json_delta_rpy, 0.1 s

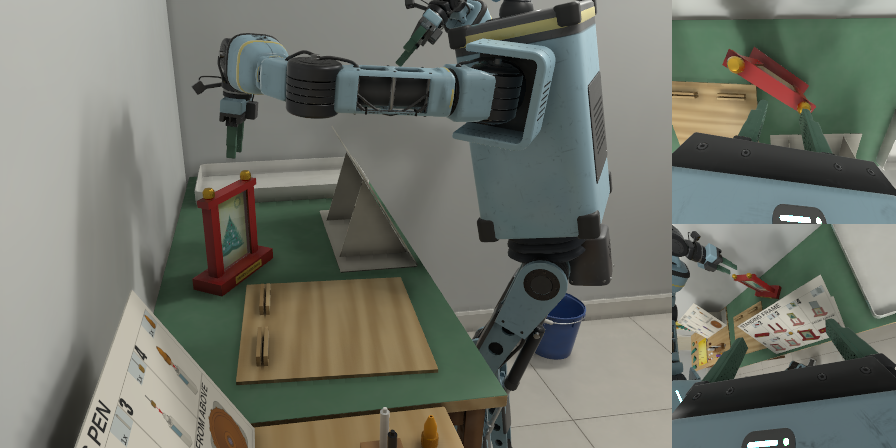R 375 -211 466, 39 63 -68, 48 -76 -43, 110. L 577 316 302, 11 6 -99, 38 -93 -1, 46. Base. Camera -233 1371 652, 43 -82 -38, -89 -46 -1

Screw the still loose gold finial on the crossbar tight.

{"left": {"position": {"x": -4.3, "y": 23.1, "z": 7.0}, "rotation": {"roll": 0.8, "pitch": -2.5, "yaw": 0.0}}}
